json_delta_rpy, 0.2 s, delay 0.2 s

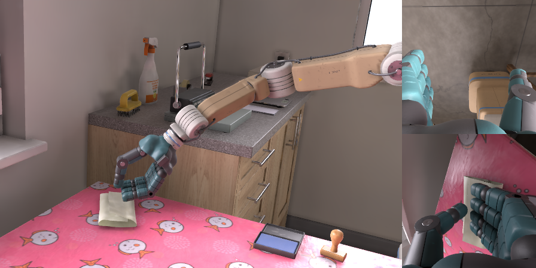R 354 -916 816, 38 -56 -74, -41 61 -68, 4, tips 0 -17 180, 43 13 183, 14 13 183, -14 13 183, -43 13 183. L 668 242 761, 0 0 -100, 0 -100 0, 156, tips 0 97 180, 43 -93 183, 14 -93 183, -14 -93 183, -43 -93 183. Camera 1458 -294 1363, -90 -33 -29, -37 93 9

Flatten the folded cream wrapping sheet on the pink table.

{"right": {"position": {"x": 1.7, "y": -3.1, "z": -6.8}, "rotation": {"roll": -0.1, "pitch": 0.2, "yaw": 0.1}, "grip": 0.00, "thumb": {"thumb_x": 0.0, "thumb_y": 1.9, "thumb_z": 0.0}, "index": {"index_x": 0.0, "index_y": -3.1, "index_z": 0.0}, "middle": {"middle_x": 0.0, "middle_y": -3.1, "middle_z": 0.0}, "ring": {"ring_x": 0.0, "ring_y": -3.1, "ring_z": 0.0}, "little": {"little_x": 0.0, "little_y": -3.1, "little_z": 0.0}}, "left": {"position": {"x": -0.4, "y": -0.2, "z": 0.3}}}
